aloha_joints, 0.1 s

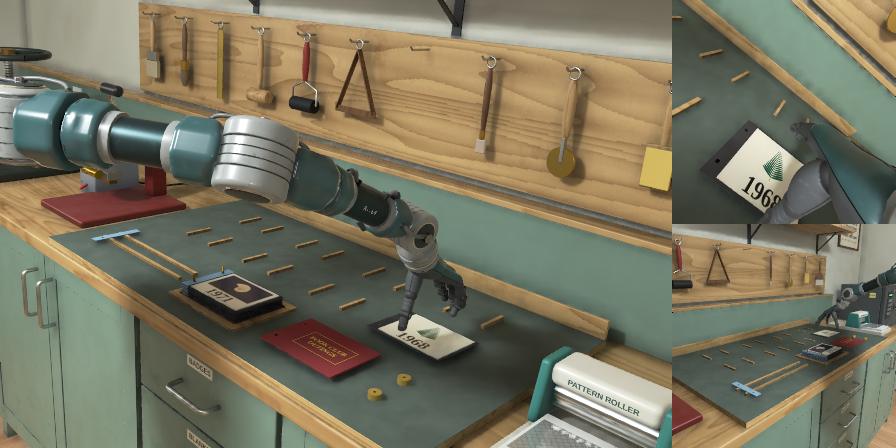R joints 87 92 -115 65 113 -28 -11, 411 -702 72, 2 4 -100, 90 -44 0, 96, tips 15 -13 123, 24 127 113, 4 127 121, -15 127 112, -27 77 109. Torso joints 711. Base. Camera -765 -839 612, 92 24 -31, 27 -96 6
[1.510, 1.611, -2.004, 1.127, 1.971, -0.484, -0.190, 1.00, 0.015, -0.013, 0.123, 0.024, 0.127, 0.113, 0.004, 0.127, 0.121, -0.015, 0.127, 0.112, -0.027, 0.077, 0.109, 0.711, 0.000, 0.000, 0.000]

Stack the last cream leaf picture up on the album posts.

[1.485, 1.578, -2.039, 1.079, 2.078, -0.445, -0.268, 1.00, 0.015, -0.013, 0.123, 0.024, 0.127, 0.113, 0.004, 0.126, 0.121, -0.015, 0.127, 0.112, -0.028, 0.076, 0.109, 0.711, 0.000, 0.000, 0.000]
